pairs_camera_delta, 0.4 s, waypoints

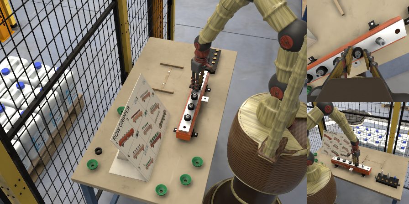R 237 -91 1747, 1 68 73, 70 -53 48, 33. Base. Camera 2136, -2 -69 -72

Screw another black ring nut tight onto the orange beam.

position x=+1 y=+2 z=-1 rotation rx=+0.7 ry=+35.3 rz=+37.4 grip=-11 | base forward=+0 left=+0 turn_left=+0.0
